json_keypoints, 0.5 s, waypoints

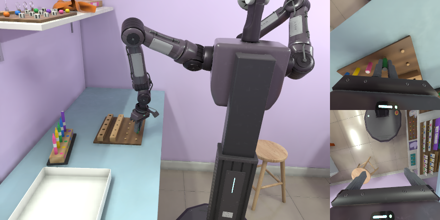R 376 -3 243, 0 0 -100, 0 100 0, 110. L 108 501 45, 9 19 -98, -90 43 0, 14. Base. Camera -1087 207 730, 90 11 -42, 14 -99 5
{"right": {"points": [375.9, -2.7, 362.7, 375.6, -68.0, 242.9, 375.6, 62.0, 242.5]}, "left": {"points": [97.9, 478.6, 162.6, 92.8, 508.5, 45.2, 123.8, 493.9, 45.1]}, "base": [0.0, 0.0, 0.000]}

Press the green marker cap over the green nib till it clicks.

{"right": {"points": [375.5, -3.5, 362.8, 375.3, -68.7, 242.9, 375.3, 61.3, 242.7]}, "left": {"points": [96.5, 535.5, 233.5, 95.2, 562.4, 116.1, 114.2, 555.5, 116.1]}, "base": [0.1, 0.0, 0.000]}
